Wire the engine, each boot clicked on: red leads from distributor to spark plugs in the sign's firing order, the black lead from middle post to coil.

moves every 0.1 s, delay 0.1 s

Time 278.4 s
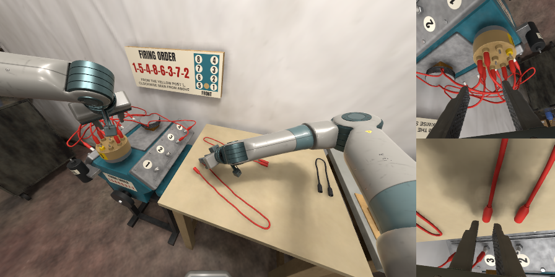C541 R493638368457572554422500437025e604565329 L410575358454571554424500435056e364510291 E500540

R500514499
R500509499
hold
R501502499500500500476
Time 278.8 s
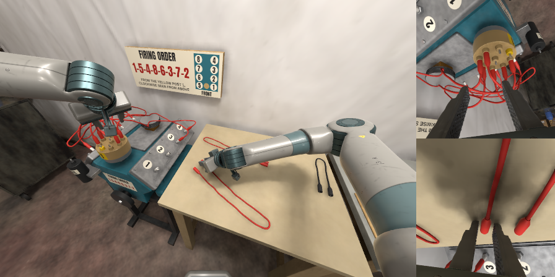C541 R493642368457572554422500438025e604568329 L410575358454571554424500435056e363510291 E500540

hold
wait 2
R500498498
R501486499
R503472500
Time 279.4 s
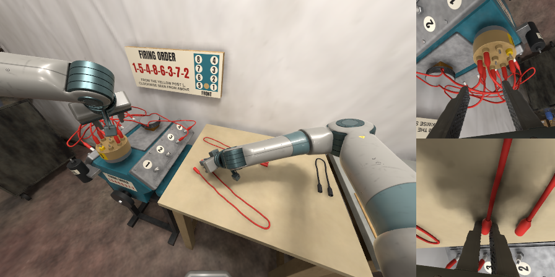C541 R493642368457572554422500438014e604568329 L410575358454571554424500435056e363510291 E500540

R513456506498500499500
R524450511497500498500
R540455520496500497500
R554466528497500497500 L503500499
